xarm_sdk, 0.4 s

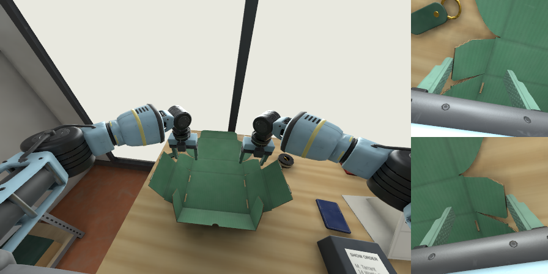R 597 -151 60, 1 4 -100, 0 -100 -4, 81. L 595 138 61, 0 -3 -100, 1 -100 3, 81. Base. Head 6 41. Camera 191 9 535, 75 8 -65, 10 -99 0
right.set_servo_cartesian([596.5, -151.0, 59.7, -177.8, -0.4, -0.2])
right.set_gripper_position(629)
left.set_servo_cartesian([594.5, 138.0, 60.8, 178.0, 0.1, 0.4])
left.set_gripper_position(625)
base.move(0.0, 0.0, 0.0)
head.move(5.9, 40.7)

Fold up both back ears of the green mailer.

right.set_servo_cartesian([596.1, -173.3, 19.9, -176.9, -0.3, -0.1])
right.set_gripper_position(621)
left.set_servo_cartesian([594.7, 160.2, 21.0, 177.1, 0.1, 0.2])
left.set_gripper_position(618)
base.move(-0.1, -0.1, 0.0)
